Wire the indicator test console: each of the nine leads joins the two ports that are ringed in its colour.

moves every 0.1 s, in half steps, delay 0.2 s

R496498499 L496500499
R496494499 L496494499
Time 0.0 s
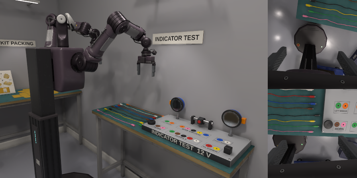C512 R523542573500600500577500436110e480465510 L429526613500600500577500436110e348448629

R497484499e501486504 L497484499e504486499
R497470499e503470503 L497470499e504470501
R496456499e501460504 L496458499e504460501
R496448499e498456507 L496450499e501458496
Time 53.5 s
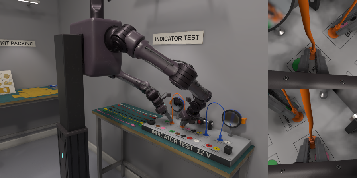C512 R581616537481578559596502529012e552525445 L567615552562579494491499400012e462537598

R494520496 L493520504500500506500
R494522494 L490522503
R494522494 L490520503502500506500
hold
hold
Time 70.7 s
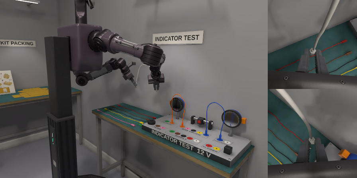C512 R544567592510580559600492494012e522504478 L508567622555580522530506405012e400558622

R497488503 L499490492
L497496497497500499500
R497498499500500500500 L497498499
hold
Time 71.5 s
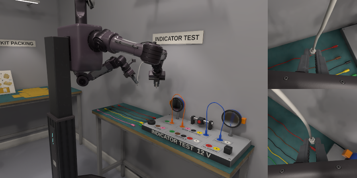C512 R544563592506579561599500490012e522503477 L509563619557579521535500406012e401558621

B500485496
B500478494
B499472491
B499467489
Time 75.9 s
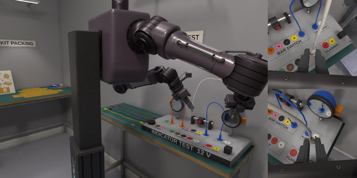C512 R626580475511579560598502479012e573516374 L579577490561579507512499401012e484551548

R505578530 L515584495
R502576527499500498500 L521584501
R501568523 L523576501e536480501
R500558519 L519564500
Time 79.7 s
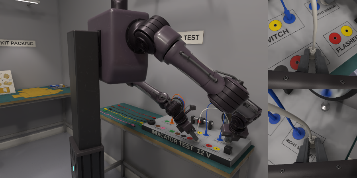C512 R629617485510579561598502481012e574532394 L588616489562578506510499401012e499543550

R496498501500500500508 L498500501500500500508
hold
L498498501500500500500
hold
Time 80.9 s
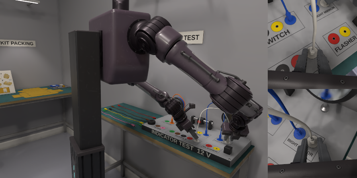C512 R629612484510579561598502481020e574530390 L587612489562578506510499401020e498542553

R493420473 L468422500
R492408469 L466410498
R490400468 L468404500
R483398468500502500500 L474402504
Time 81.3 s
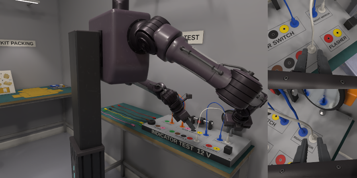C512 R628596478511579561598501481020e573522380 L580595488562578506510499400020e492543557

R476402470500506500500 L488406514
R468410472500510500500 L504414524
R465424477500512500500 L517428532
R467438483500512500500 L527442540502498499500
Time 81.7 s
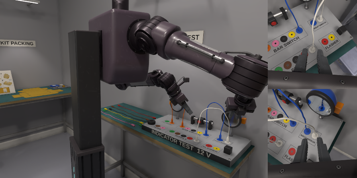C512 R623574471514579560597501476020e571511368 L578575491562578506510499400020e481552548

R470456491500512500500 L534458541503496501500
R473470494499510498500 L535468537
R482482497499506498500 L526478527
R489492499 L514486518
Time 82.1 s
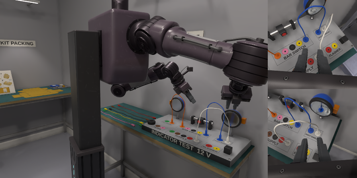C512 R617564468520579559595500468020e567504362 L585565499561579507511500401020e481557534

L506494511
hold
hold
hold
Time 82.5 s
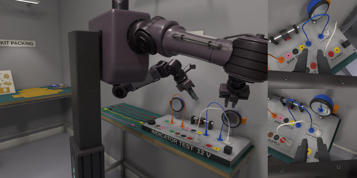C512 R616563468520579558594500467020e567503362 L587563502561579507511500401020e482558532

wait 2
B500505501
B499513504
B499522507
B498531510
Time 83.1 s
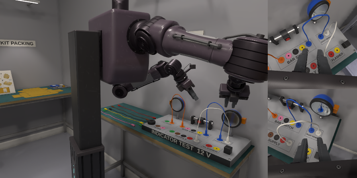C512 R616563469520579559594500467020e566503364 L587563502561579508512501401020e481558535

B497540512
L495498504 B497547515
B496553517
B496558518
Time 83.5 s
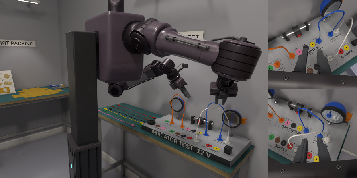C512 R607563486518579559595500470020e560504382 L577564519561579510515501401020e468558548

B495563519
B495566520
B495568521
B495567521
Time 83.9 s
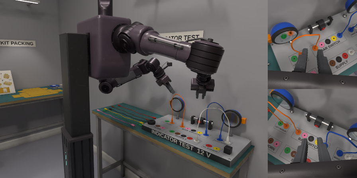C512 R590563516515579560597500476020e549503409 L558563547560579513521501402020e448558571

B495567522
B495565521
B495562519
B496558518
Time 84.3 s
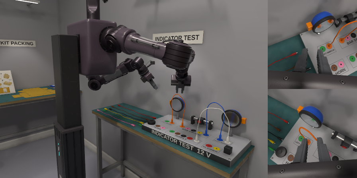C512 R569563548511579561598500482020e535503439 L535563577560578517527500404020e424558593

B496552516
B497546514
B498538512
B498530510
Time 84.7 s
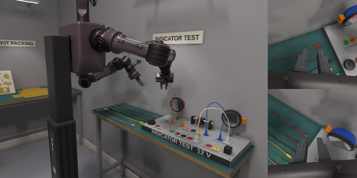C512 R550563574508579561599500487020e523503461 L515563601559578520532500405020e404558610

B498522507
B499513504
hold
hold
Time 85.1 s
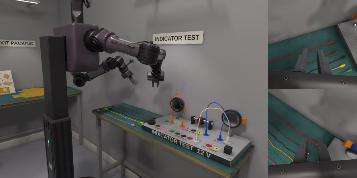C512 R540563586506579561599500490020e517503471 L504563612558578522535500406020e395558617

R503508495499498496503 L499506503503502501500 B500500500
R499514498495494491504 L490512514503504503503
R494524502491490486500 L478520528504508507500
R497532503488488481507 L472526536507512510505
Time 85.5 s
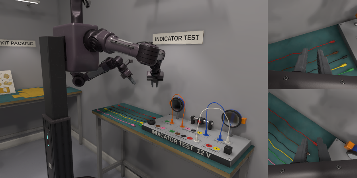C512 R540565585507579561600498491020e517504472 L504564612558579522534502406020e394558617

R499544498483482474500 L468536544511514513500
R504554494479478469500 L465544553512518517500
R507560496478476463500 L460554565515522520500
R506562498476472459500 L458558572519524521503
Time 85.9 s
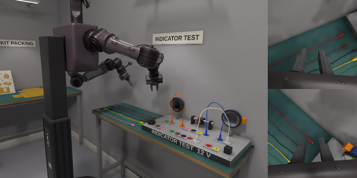C512 R540571586512583555599484502027e518507475 L499570620554582522526509404025e390559615

R504562499474470458500 L454558578522526522500
R503558501473470456500 L454558580522526522500
R501552502473472456500 L458556579525526526500
R503548501472472459500 L461552575528528529500
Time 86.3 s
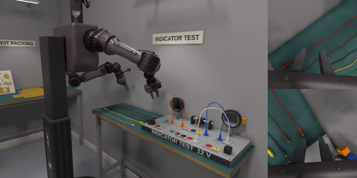C512 R542587585529586542585456530027e518516481 L489584637543587525502526404028e383558621

R503544503469474462500 L467548567529528531500
R502540508465474463500 L470546564530526534500
R499536511461476464500 L472540557529526539500
R499536511458480467500 L474534550528524541500
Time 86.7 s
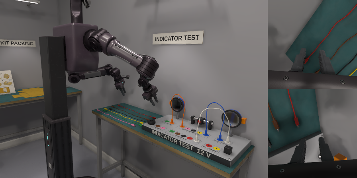C512 R543598586548582531560444557027e519522489 L481596653529589536475543414028e381550636

R500534513455482470500 L477532541525522545500
R500534515453484473500 L481530531524522547500
R498532513450486476500 L481528525522522548500
R498530513450488480500 L480526523520520548500
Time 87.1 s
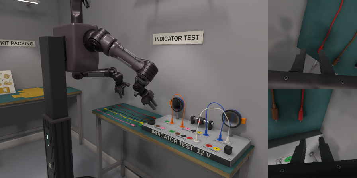C512 R544606589563576513536456582027e519529504 L476604664508586550445546430028e390546641

R497528511455492485500 L481524521518520551500
R497524509462494487500 L481524519516520550500
R496518508467494490500 L482522514513518546500
R498512507475496493500 L483520512511516541500
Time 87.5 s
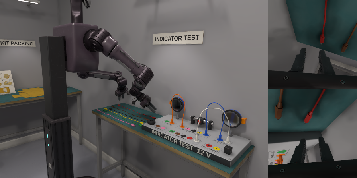C512 R544613592573568493525483595027e513536521 L473611670486577563420529447028e402544639

R499508504484498497500 L487516511509512535500
R498504501491498497500 L490512509507510527500
L493508504504508520500
L494504502504504511500
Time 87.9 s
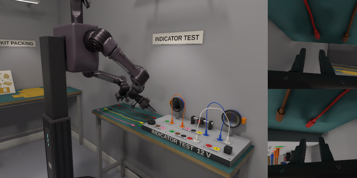C512 R544616594577562484521499598027e510538529 L470615673472565571410506458028e412541637

hold
L497498499500500500500
hold
L496498499
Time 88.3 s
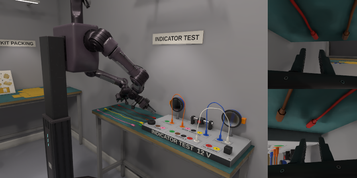C512 R544616593577562484521500598027e510538529 L469616673469561573408500461028e414541636

hold
hold
R499498498
R499500498
hold
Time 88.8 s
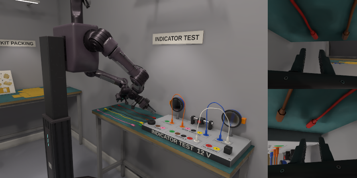C512 R544616593577562484521500598027e510538529 L469616673469561573408500461028e414541636

hold
hold
L497506499
L497514499
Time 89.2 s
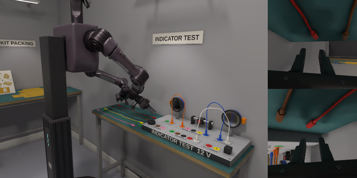C512 R544617593577562484521500598027e510538529 L469616673469561573408500461028e414541636

L496526499
L496534499498500501500
L496534499
L497526499500502500500
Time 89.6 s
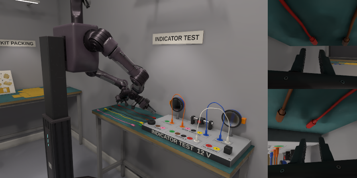C512 R544617593577562484521500598027e510538529 L469622674469562572408500460028e416540635

L497516499
L499508498
L497506499
hold
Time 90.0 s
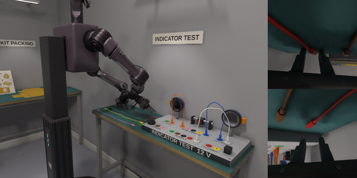C512 R544617593577562484521500598027e510538529 L469626674469561573408500461027e418539633

hold
L497506499498500501473
hold
L497506499497500499500
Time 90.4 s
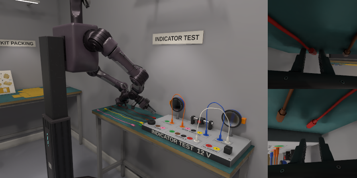C512 R544617593577562484521500598027e510538529 L469626674469561573408500461027e419539633

hold
hold
L493506498
L493504498
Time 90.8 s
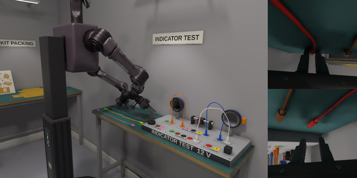C512 R544617593577562484521500598027e510538529 L469626674469561573408500461012e419539633

R498498501500502500500 L494498496493502498500
R498498501500504500500 L496488495488504495500e485496519
R497502499500512500500 L500478494479506492500
R497504499500520500500 L502474493472510490500
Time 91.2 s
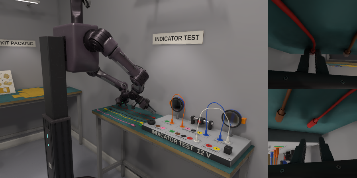C512 R544617594577562483522500597027e509539529 L469625673471565571407500463012e417539635

R494506500500524500500 L503478491467512490500
R494508500500526500500 L504484492469510489500
R496506499500520500500 L504490492477508493500
R497504499500514500500 L503494495486506496500
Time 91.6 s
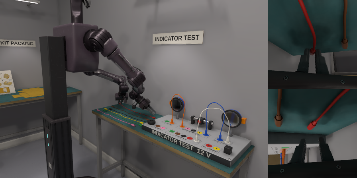C512 R543619594572562469539500592027e503542535 L470621672482581556405500470012e407539643

R499502496500508500500 L501496496493502498500
hold
hold
hold
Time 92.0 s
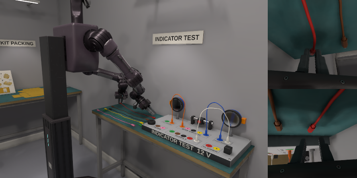C512 R543619594570562464545500589027e501542537 L471620671485585550404500472012e406538644

R496506499
R494516502
R495526504
R497530503
R497524499
